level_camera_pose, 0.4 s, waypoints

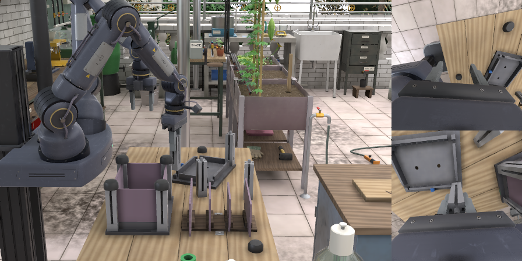R -72 541 1586, 0 100 0, -37 0 -93, 30. L -212 466 1842, 0 100 0, 97 0 -26, 66. Base. Camera 673, 0 29 96, 100 0 0
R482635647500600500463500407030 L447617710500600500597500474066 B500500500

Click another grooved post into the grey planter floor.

R482636646500600500462500407000 L447616710
